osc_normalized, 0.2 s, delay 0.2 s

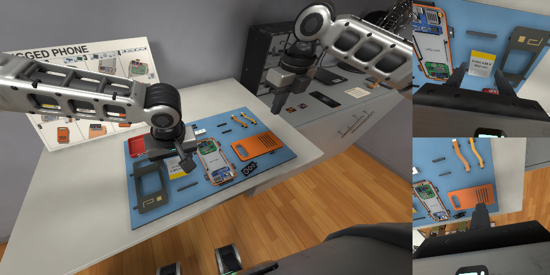R 411 -313 142, 0 0 -100, 16 -99 0, 0. L 365 2 51, 12 2 -99, -7 100 1, 63. Base. Head -15 47. Camera 116 -20 411, 65 -17 -74, -26 -97 0

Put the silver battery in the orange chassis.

[0.000, 0.000, 0.000, 0.000, 0.000, 0.000, 1.00, 0.000, 0.000, 0.000, 0.000, 0.000, 0.000, -0.15, 0.000, 0.000, 0.000, 0.000, 0.000]
